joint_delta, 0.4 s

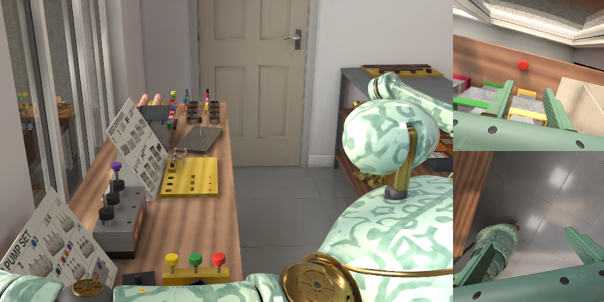R joints 132 80 -95 110 161 -145 89, 404 -429 253, 0 0 -100, 0 -100 0, 110. L joints 124 67 -112 44 -121 110 -9, 493 678 179, 5 8 -100, 78 -62 -1, 47. Torso joints 251. Base. Camera -292 727 807, 70 -61 -37, -66 -76 0

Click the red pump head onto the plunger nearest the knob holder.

L342527557511590327600500
